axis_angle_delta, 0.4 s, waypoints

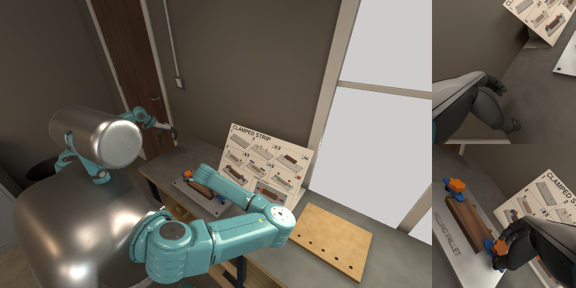R 450 -75 81, 0 0 -100, 98 22 0, 32, tips 14 22 124, 23 69 125, 6 69 125. L 567 356 150, -1 0 -100, -90 44 1, 69, tips 15 -5 125, 24 -88 126, 7 -88 126. Base. Camera -19 -474 760, 64 52 -56, 58 -81 -7

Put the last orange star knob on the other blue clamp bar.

right position: 0.1 0.0 0.2; rotation: -0.55 -0.75 -0.36 0.3; gripper: 3.3; thumb: 0.0 -0.1 0.0; index: 0.0 0.1 0.0; middle: 0.0 0.1 0.0
left position: 0.0 0.0 0.0; gripper: 6.8; thumb: 0.0 0.0 0.0; index: 0.0 0.0 0.0; middle: 0.0 0.0 0.0
